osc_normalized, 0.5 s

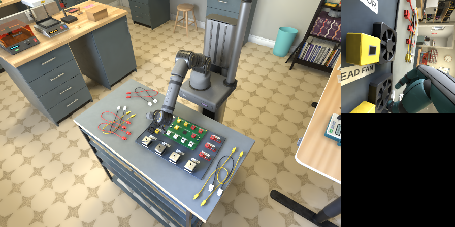R 460 -51 875, -65 -28 -71, 40 -92 0, 15, tips 10 22 104, 13 62 105, 6 37 62. Base. Camera 1008 553 1758, -51 -45 -73, -62 78 -5

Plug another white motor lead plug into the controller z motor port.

[0.000, 0.000, 0.000, 0.000, 0.000, 0.000, 0.67, -0.002, 0.048, -0.001, -0.004, -0.030, 0.000, 0.000, 0.000, 0.000, 0.000, 0.000, 0.000]
